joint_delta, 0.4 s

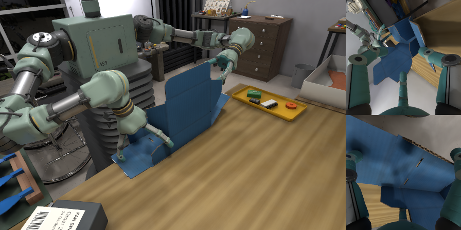R joints 68 40 -64 115 -132 109 130, 455 -123 37, 4 29 -96, 10 95 29, 142, tips 0 -88 141, 84 48 137, -86 48 136. L joints 54 62 -45 98 -78 89 90, 462 228 137, 0 -87 -50, 0 50 -87, 70, tips 0 43 146, 37 -22 147, -37 -22 146. Torso joints 265. Base. Camera 904 -401 485, -61 56 -56, 70 71 -5

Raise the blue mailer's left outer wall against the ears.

R456511531497509456513500t500504503i499499500m501499501 L528502466446461561433501t500500500i501500500m500500500 B500500500
